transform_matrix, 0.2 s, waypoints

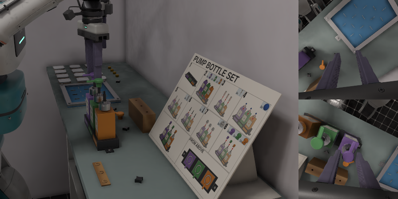R 352 93 185, 0 0 -100, -42 91 0, 37. L 389 320 229, 0 0 -100, 38 93 0, 37. Base. Camera 307 -1092 509, 18 93 -33, 98 -18 2
right matrix: -0.908 -0.419 0.002 0.352 -0.419 0.908 0.000 0.093 -0.002 -0.001 -1.000 0.185; gripper: 0.037
left matrix: -0.925 0.380 0.001 0.389 0.380 0.925 0.002 0.320 0.000 0.002 -1.000 0.229; gripper: 0.037
base: 0.000 0.000 0.000

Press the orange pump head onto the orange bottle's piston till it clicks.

right matrix: -0.908 -0.418 0.002 0.352 -0.418 0.908 0.000 0.091 -0.002 0.000 -1.000 0.191
left matrix: -0.927 0.376 0.001 0.391 0.376 0.927 0.002 0.313 0.000 0.002 -1.000 0.228
